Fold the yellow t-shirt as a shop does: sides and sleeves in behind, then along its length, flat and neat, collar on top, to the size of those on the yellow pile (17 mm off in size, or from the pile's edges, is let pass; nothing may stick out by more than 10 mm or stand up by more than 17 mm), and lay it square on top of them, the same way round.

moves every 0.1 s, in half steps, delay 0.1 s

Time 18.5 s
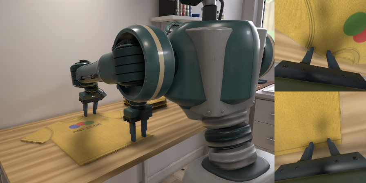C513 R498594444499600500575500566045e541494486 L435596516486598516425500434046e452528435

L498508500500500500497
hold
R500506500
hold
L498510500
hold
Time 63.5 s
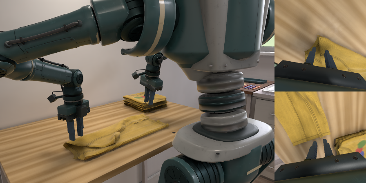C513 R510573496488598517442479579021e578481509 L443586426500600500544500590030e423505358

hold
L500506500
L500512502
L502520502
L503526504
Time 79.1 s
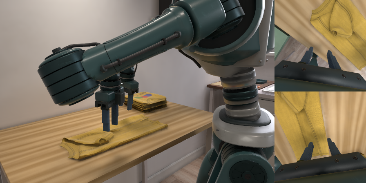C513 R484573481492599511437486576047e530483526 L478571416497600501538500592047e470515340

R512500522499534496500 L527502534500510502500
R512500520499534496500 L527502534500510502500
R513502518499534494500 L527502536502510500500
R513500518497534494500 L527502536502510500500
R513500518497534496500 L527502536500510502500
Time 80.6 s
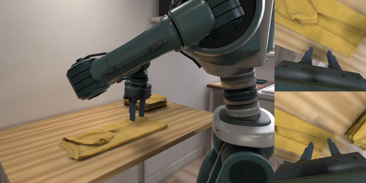C513 R494575493506600503522495597047e540485534 L500574445495600504562500579047e471521375

R510510510498532500500e514504510 L530514543502512500500
R512512510498532500500e516504511 L530516543500512502500
R510512510498532500500 L531516545500510502500
R510512508498532498500 L531516545502510500500
R510514508496532499500 L531518545502510500500
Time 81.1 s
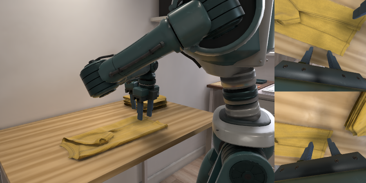C513 R497578495507600499549497587047e544487536 L508579456495600505569500572047e476524387

R509514506496532501500 L531518547502510502500
R507514507498532500500 L531518547500510502500
R507514507498530500500 L531518545500510500500
R505514505498526500500 L528516540500508500500
R505512505498522500500 L522514532502506500500e520498531
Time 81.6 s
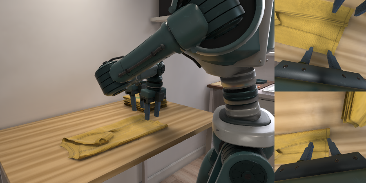C513 R499582497506600495571499571047e548489538 L516583468495600506575500566047e483526399

R505508503498516500500 L517510525502506500500
R502506502498512498500 L511508516
L506504509
hold
R500500500
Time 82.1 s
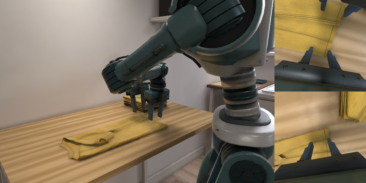C513 R499583497506600493577500564047e549490539 L519585472495600507577500564047e486525402

hold
L500500500
R500506502 L500506500
R500512502 L502514500
R500522502500500502500 L502522502500502502500
R498526500 L504528501
R498530500 L504530501
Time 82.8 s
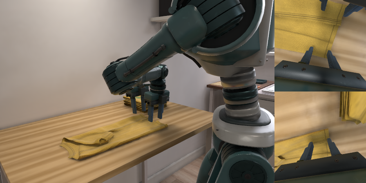C513 R499586498505600493577500564047e548492538 L519588472494600507577500564047e487527402

R498528502 L504530499
R500524502 L502524502
R500518502 L502518502
hold
L500504500
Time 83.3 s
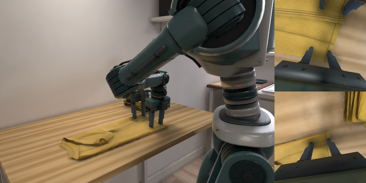C513 R499592498505600493577500564047e547495537 L520595472494600507577500563047e489529402

hold
R500500500
R500502500
R500504500 L500502500
R500506498 L500504500
R500506500 L500506500
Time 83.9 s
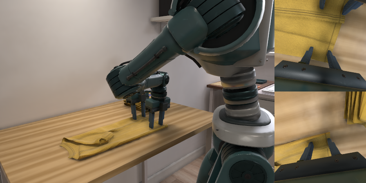C513 R499593498505600493577500564047e547495537 L520595472494600507577500563047e489529402

R500508500 L500506500
R500508500
R502508500 L500506500
hold
R502506500500500500500
L500508500
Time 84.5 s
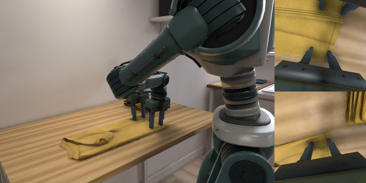C513 R499594498505600494577500564047e546496537 L520595472494600507577500563047e489529402

hold
hold
L500506500
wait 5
R502508500500500500497 L500506500498500500497
R502508500500500500508
R502506500498500498508
R502506500498500498500 L498508498500500500497
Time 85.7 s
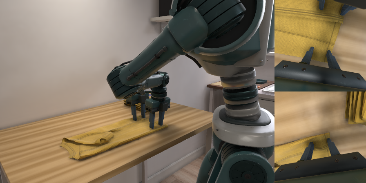C513 R499594498505600494577500564045e546496537 L520595472494600507577500563044e489529402

hold
R502506500500500500497 L498506498498500502497
L498508498
R500508502500500500497 L498508498498500500497
hold
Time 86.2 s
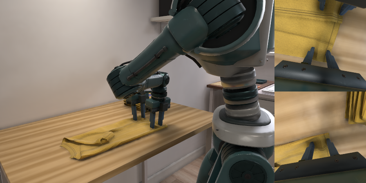C513 R499594498505600494577500564039e546496537 L520595473495600507578500563036e489529402

R500506502498500500497 L498508498498498500497
hold
R500506500500500500497 L498508498498500502497
hold
R500508500500500500497 L498508498500500502497
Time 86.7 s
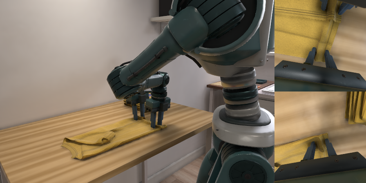C513 R499594498505600494577500564033e546496537 L520595473494600507577500563031e489530402

hold
R502506502498500500497 L498508498498500500497
hold
R500506502500500498497 L496508499498500500497
hold
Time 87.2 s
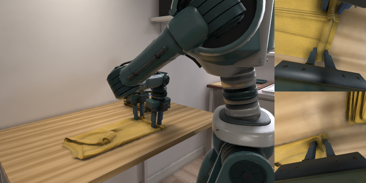C513 R499594498505600494577500564025e546496537 L520595473495600507578500563023e489530402

R500508500500500500497 L495508497498500500497
hold
R502506502500500500497 L498508498498498502497
hold
R502506502500500500497 L498508498500500500497
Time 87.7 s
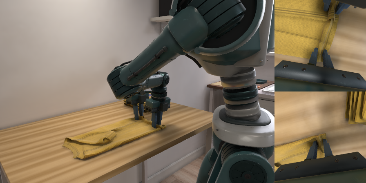C513 R499594498505600494577500564020e546496537 L520595473494600507577500564018e489530402

hold
R500508502500500500497 L498508498498500500497
hold
R500506502498500498497 L498508498498500502497
hold
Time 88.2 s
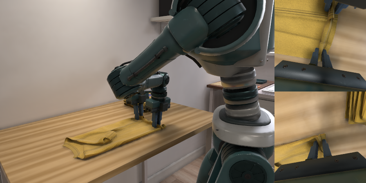C513 R499594498505600494577500564014e546496537 L520595473494600507577500563011e489530402

R502508502500500500497 L498508498500500500497
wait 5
R502506502
hold
hold
R500508500
hold
hold
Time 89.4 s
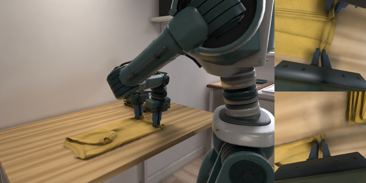C513 R499594498505600494577500564012e546496537 L520595473494600507577500563009e489530402

hold
hold
R502506502
hold
hold
R502508502500500498496 L498508498498500500497
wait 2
R500506500500500500497
hold
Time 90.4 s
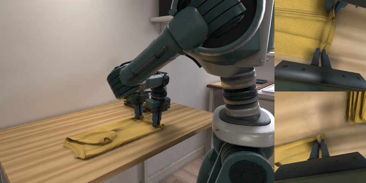C513 R499594498505600494577500564006e546496537 L520595473494600507577500563007e489530402

hold
R500502502500500498500 L498504498
R500496502 L498498498500498500500
R500490500499500496500 L498490498500498498500
R500482498 L500482498
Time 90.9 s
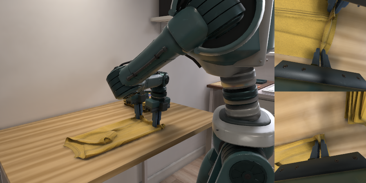C513 R499593498506600494577499564006e546496537 L520594472495600507577500564007e489529402

R498474498502500498500 L500474498502498498500
R495468497504500497500 L498468498
R493464493 L493464495502500498500
R490462492502498498500 L491462494502500498500
R490462492503498495500 L490462492503498495500
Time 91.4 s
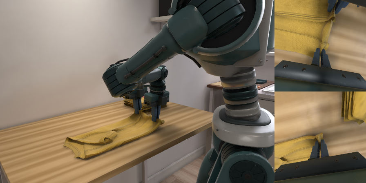C513 R498584497508600495577497564006e546492537 L518586471496600508576497564007e486527400

R488464490 L490464490
R486466488503500495500 L486464488502498498500
R483464487 L486464488504500497500
R483466485504498497500 L483466485503500495500
R483468485504498497500 L483468483
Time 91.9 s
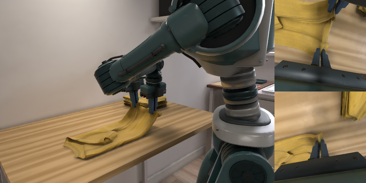C513 R494575493511599498576493565006e542488535 L515576468499599511576493565007e481524395

R480468481503498495500 L483468483501498496500
R478470482 L481470483504498497500e478484478
R476472480504498497500 L476472480504498497500
R476474480503500495500e469482477 L476472478e487490482
R474474478503500495500 L478474480501500496500e483490473
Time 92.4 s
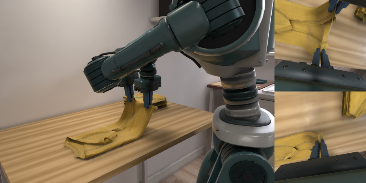C513 R488567488515599500575489565006e535484531 L509568463502599513575490566007e475521389

R476478480 L478478480501500496500
R480484481502498500500 L479484484502498498500
R483486485502498500500 L483488485502498498500
R488490488 L488490488
R490494492502500498500 L490492492
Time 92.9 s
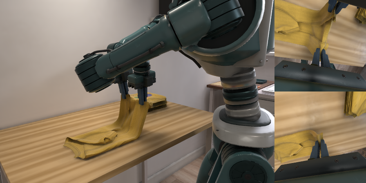C513 R483562484516599502574487566006e530482526 L504564459504599515574487566007e472519383

R493498497
hold
R500500500
hold
hold
B502504500
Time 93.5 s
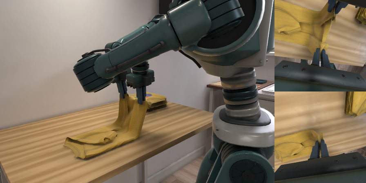C513 R482562483517599503574486566006e529482525 L504563459504599515574487566007e472519382

B505510500
B509518500
B513525500
B515530500
B517533500
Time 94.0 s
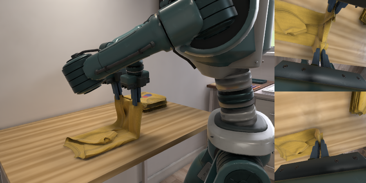C513 R474562476517599502574486566006e520482518 L496563451504599515574487566007e464519375

B517535500
B518534500
B516532500
L500500500 B515529500
B512524500
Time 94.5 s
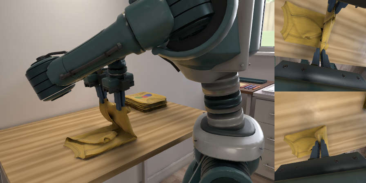C513 R460562463517599503574486566006e506482505 L481563439504599515574487566007e449519362

B509517500
B505509500
hold
hold
hold
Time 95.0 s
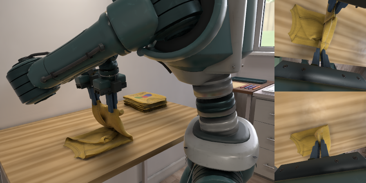C513 R456562460517599503574486566006e502482502 L477563435504599515574487566007e445519359

hold
hold
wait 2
R498502498 L498502498
R495504495502500498500 L495504495502500498500
R492506491504500497500 L492506491503500495500
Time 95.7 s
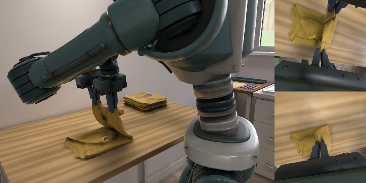C513 R455562459517599503574486565006e501482501 L477564435504599515574487566007e445519358

R490508490505500495500 L488508490505500495500
R488512488505500495500 L486510488505500495500
R485514486505500493500 L485514486507500493500
R483516485507500493500 L483516485507500493500
R483518485509500492500 L481520483509500492500
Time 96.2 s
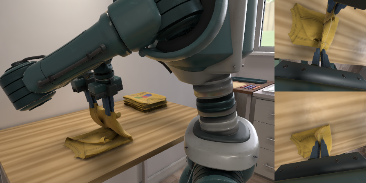C513 R452565456522597507573479565006e495484495 L474566432509598520573480565007e444522350

R483522485509498492500 L481522483508500490500
R483524485507500493500 L483524483508500490500
R483526483507500493500 L483524485508502490500
R483526485509500492500 L483526485508502490500
R483528485509500492500 L483528485508500490500
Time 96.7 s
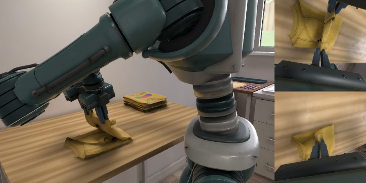C513 R448571452529595513571470563006e487490484 L469572428517595527572469563006e445525339

R483530485509500492500 L483530485508498490500
R487530486508498490500 L485530486506500491500
R488528488508498490500 L486530488506500491500
R488528490509500492500 L488530490509500492500
R490528490509500492500 L490528490509500492500
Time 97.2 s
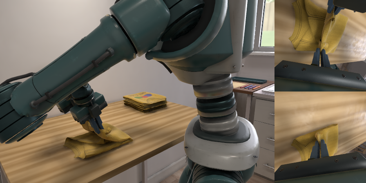C513 R444579449536591520568459561006e482497471 L465580424525591533568459561006e448529331

R490526492507500495500 L490526492507500493500
R491524494507500495500 L491524494505500493500
R493522495505500495500 L495520495505500493500
R495518495505500495500 L495516495505500495500
R498512498 L497512496
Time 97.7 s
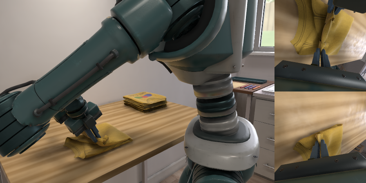C513 R442585447542587525566452558006e480504460 L463586423530587538565452558006e450531327

R498508498502500498500 L498510498502500498500
hold
hold
R500500500502500500500
hold
